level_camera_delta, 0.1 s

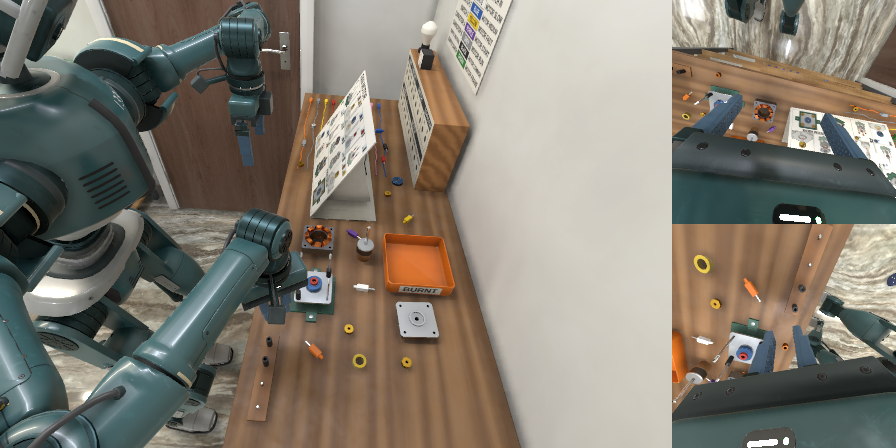R -74 556 309, 1 100 1, -88 1 -47, 25. L -150 411 623, 0 100 0, 3 0 100, 110. Base. Camera 687, 5 72 69, 100 -7 0

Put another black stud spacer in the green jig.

R485531464500500501500 L500500500 B500500500
